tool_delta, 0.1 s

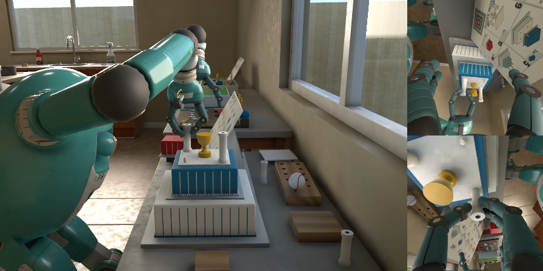R -46 237 950, 2 95 30, -98 -3 17, 13, tips 0 -14 145, 12 13 146, -12 17 146. L -22 204 1147, 3 91 -42, 100 0 7, 126, tips 0 73 145, 12 -71 146, -12 -71 146. Base. Camera 474, 0 26 97, 100 2 0

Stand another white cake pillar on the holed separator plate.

R495501483500500500512t500491500i500509500m500509500 L500500500t500500501i500500500m500500500
